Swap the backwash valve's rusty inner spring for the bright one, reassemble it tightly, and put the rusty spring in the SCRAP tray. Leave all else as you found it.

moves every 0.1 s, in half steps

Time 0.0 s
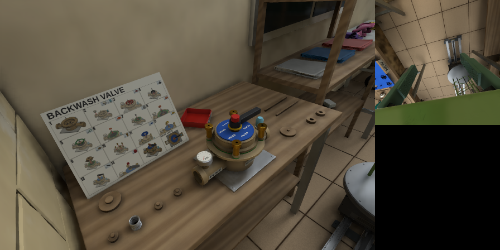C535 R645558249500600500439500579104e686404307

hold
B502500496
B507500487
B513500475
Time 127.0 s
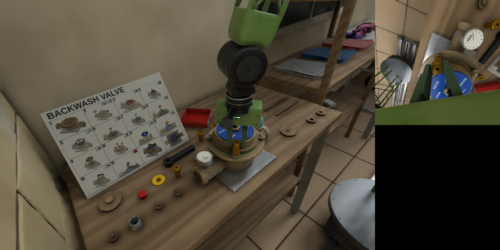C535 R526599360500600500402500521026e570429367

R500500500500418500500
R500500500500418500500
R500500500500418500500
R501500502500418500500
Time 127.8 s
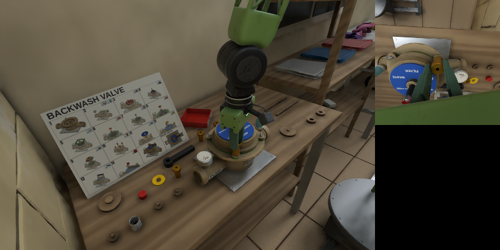C535 R526599360500600500449500414026e570429367

R501502502500418500500
R500502500500428500500
R500502500500460500500
R500502500500488500500
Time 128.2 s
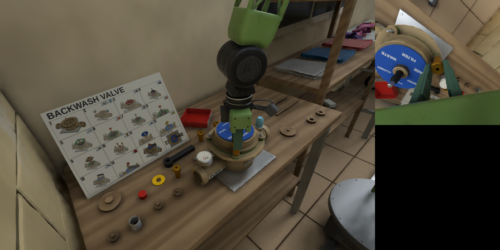C535 R526599360500600500495500400026e570429367

hold
hold
R500502500500536500510
R500502500500570500508
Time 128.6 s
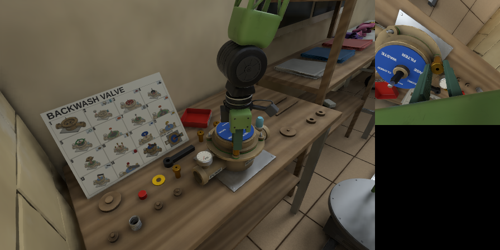C535 R526599360500600500486500401027e570429367

R500500500500582500500
R500500500500582500500
R500500500500582500500
R500500500500582500500
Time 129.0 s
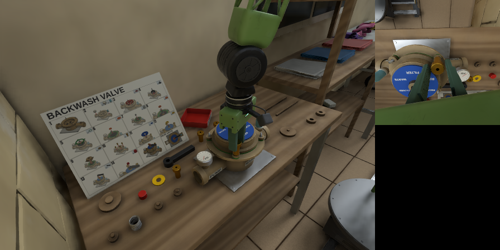C535 R526600360500600500431500428034e570429367

R500500500500582500500
R500500500500582500500
R498500501502582499500
R500500500502582499500
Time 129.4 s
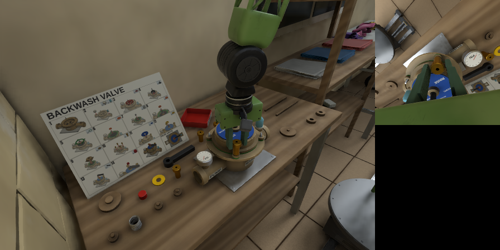C535 R526599360500600500402500482034e570429367

R500500500500582500500
R500500500500582500500
R500500500500582500500
R500500500500580500500
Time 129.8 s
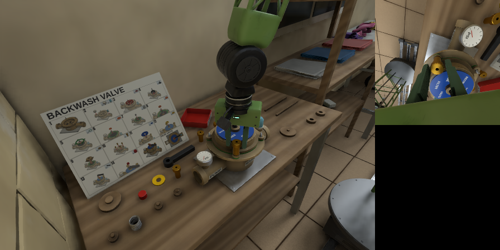C535 R526599360500600500409500542034e570429367

R500500500500580500500
R500500500500582500500
R500500500500582500500
R500500500500582500500
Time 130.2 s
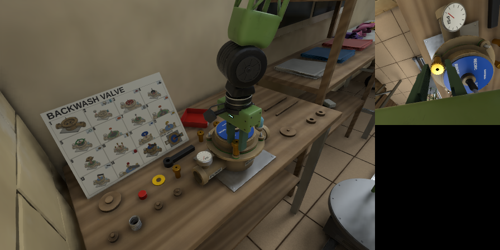C535 R526599360500600500451500587034e570429367

R500500500500582500500
R500500500500582500500
R500500500500582500500
R500500500500582500500
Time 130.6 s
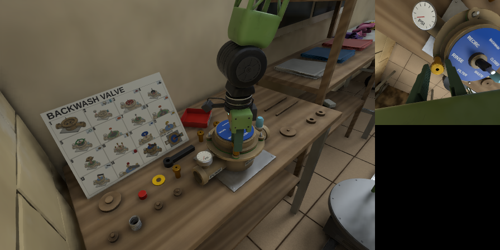C535 R526599360500600500511500599034e570429367

R500500500500580500500
R500500500500580500500
R500500500500582500500
R500500500500582500500
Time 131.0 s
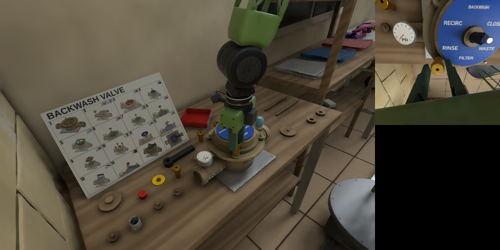C535 R526599360500600500566500575034e570429367

R500500500500582500500
R500500500500582500500
R500500500500582500500
R500500500500556500487
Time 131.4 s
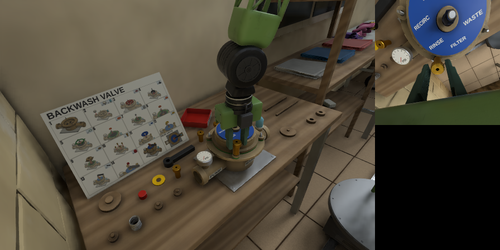C535 R526599360500600500598500522034e570429367

R500500500500492500500
R500500500500440500500
R500500500500420500500
R500500500500416500500
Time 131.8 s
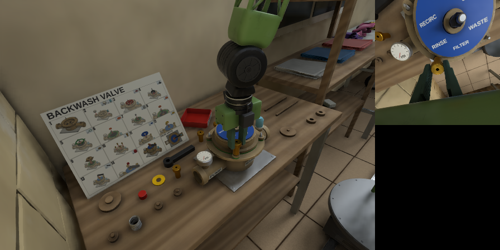C535 R526599360500600500587500549026e570429367

R500500500500418500493
R500500500500418500500
R500500500500418500500
R500500500500418500504
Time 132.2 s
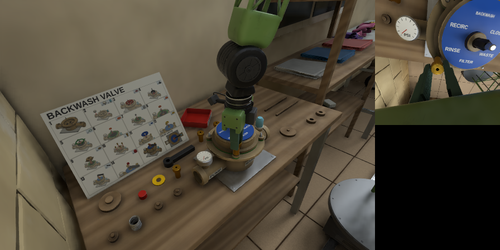C535 R526599360500600500542500591026e570429367

R500500500500418500500
R500500500500418500500
R500500500500418500500
R500500500500418500500
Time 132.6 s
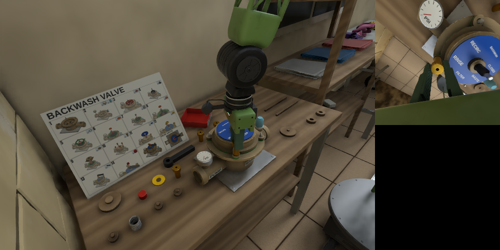C535 R526599360500600500481500598026e570429367

R500500500500420500500
R500500500500420500500
R500500500500418500500
R500500500500418500500
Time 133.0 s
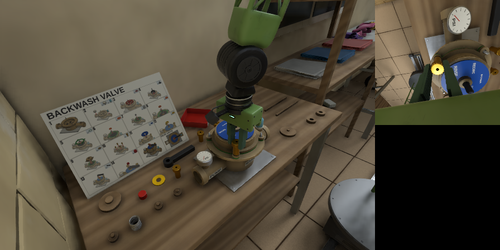C535 R526599360500600500428500569026e570429367

R500500500500418500500
R501500502500418500500
R501500502500418500500
R500500500500418500500
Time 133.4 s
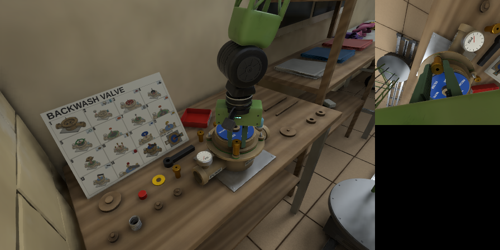C535 R526599360500600500401500514026e570429367

R500500500500418500500
R500500500500418500500
R501500502500418500500
R501500502500418500500
